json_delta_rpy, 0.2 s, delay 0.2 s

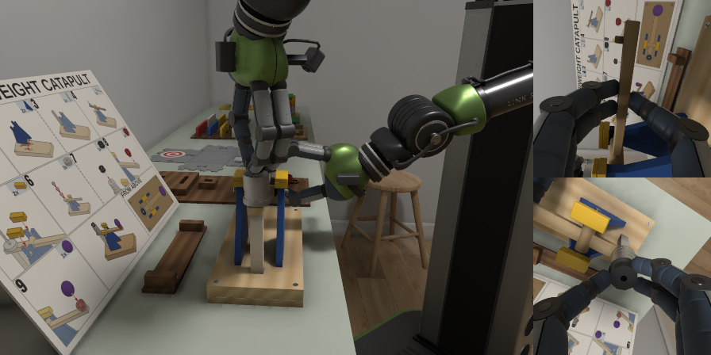R 601 14 940, 1 0 -100, 12 99 0, 18, tips 0 -18 145, 12 17 146, -12 17 146. L 509 -83 879, 77 -64 -4, -3 2 -100, 5, tips 0 12 145, 12 -10 147, -12 -10 147. Base. Camera 868 399 1069, -56 -77 -31, -81 59 0

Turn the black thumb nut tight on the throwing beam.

{"right": {"position": {"x": 0.3, "y": 0.8, "z": 0.6}, "rotation": {"roll": 0.1, "pitch": 0.0, "yaw": 23.6}, "grip": 0.21, "thumb": {"thumb_x": 0.0, "thumb_y": -1.7, "thumb_z": 0.1}, "index": {"index_x": 0.0, "index_y": 1.5, "index_z": 0.1}, "middle": {"middle_x": 0.0, "middle_y": 1.7, "middle_z": 0.1}}, "left": {"grip": 0.00}}
